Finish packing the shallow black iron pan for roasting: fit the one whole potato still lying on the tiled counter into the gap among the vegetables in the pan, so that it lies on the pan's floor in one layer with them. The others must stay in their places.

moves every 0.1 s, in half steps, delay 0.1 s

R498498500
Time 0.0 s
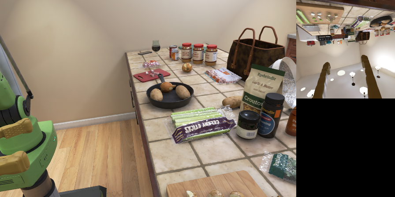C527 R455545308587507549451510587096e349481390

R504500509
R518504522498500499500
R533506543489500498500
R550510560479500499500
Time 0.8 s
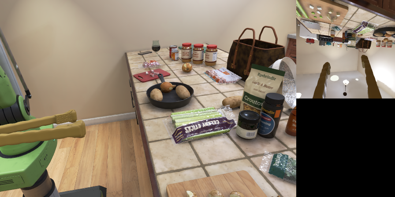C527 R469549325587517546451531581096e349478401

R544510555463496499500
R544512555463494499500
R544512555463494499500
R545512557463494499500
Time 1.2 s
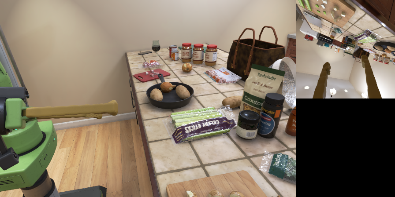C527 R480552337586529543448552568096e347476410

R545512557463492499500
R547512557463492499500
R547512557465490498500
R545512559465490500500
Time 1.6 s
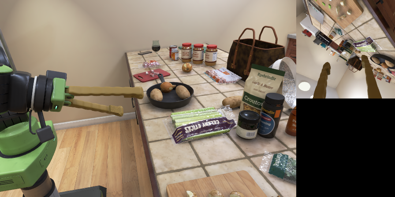C527 R490555350583539539445569547096e345475417

R549514556465488500500
R547512559465488498497
R547514559465486500500
R547514559465486500495
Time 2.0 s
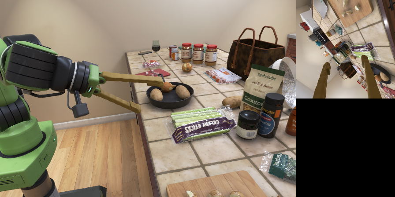C527 R501558362580549534442579523094e344475421

R549514558467484500500
R547512559467484500500
R548514560467484500500
R548514560467482500496
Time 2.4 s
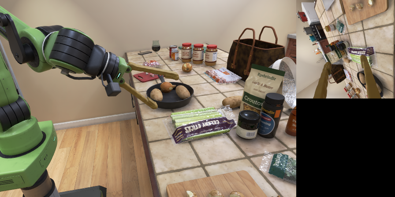C527 R512562375576558530441581495091e345475422

R551516560469480499500
R551516560469480499500
R550516560469480499500
R550514562469478499496
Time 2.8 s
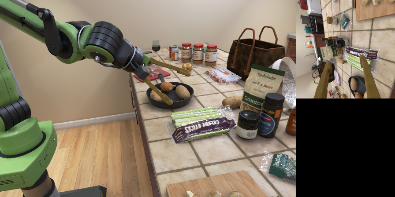C527 R524566388572564526444576468087e350475422

R552516561469478499500
R552516561471478499500
R552516561471476499500
R553518559471476499496
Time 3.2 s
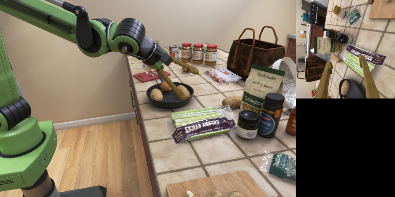C527 R535570402568570522451566443083e357476422

R554520561473476498500
R550518562473476498500
R552520561473474498500
R554520563473474498497
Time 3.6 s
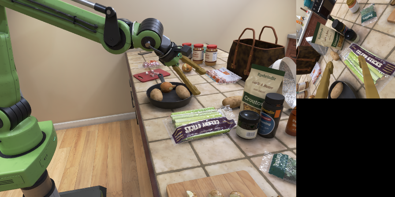C527 R547575415565574519464552422079e367479422

R554522561473474498500
R554522561473474498500
R554522561475474498500
R556524561475472498500
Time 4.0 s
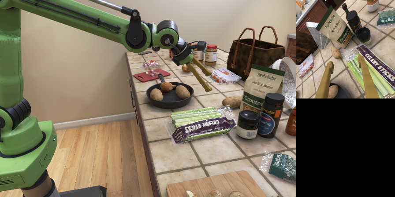C527 R559580428562577516481534408076e379483425

R555526559475472498500
R555528559475472498500
R553530559475472498500
R555532559475472498500
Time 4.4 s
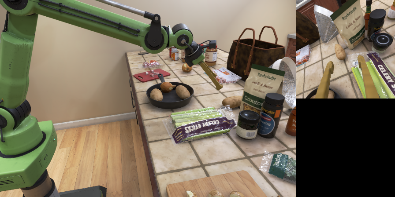C527 R571586441560579514501516401076e393488429

R557538556479476499500
R561546557484480500500
R552548545489486498500
R536542528
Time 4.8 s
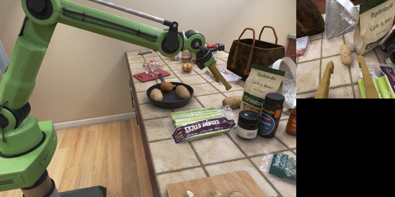C527 R584596453558581512518501402076e407497433

R517524510
R507508502
R500498500500500500500
hold
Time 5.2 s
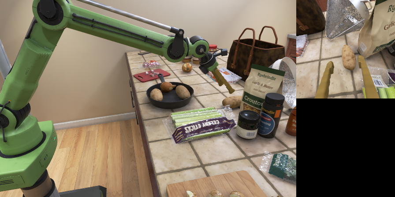C527 R588601456558580512519500402076e413502435

hold
hold
hold
R498494499
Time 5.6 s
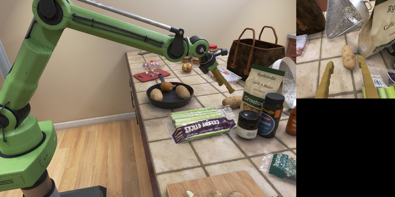C527 R588601456558580512520500402076e413502435

hold
hold
R498496500
hold
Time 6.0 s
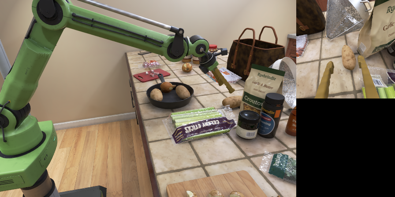C527 R588601456558580512520500402076e413502435

R498498499
R501506498
R507516496
R517534496500502498500
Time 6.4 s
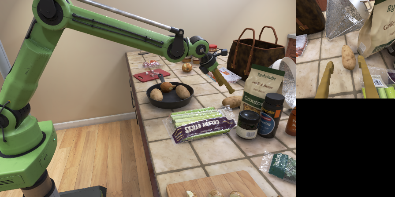C527 R588602455558580512520500402076e413502435

R523548494500504498500
R526556498
R527556500
R521548501
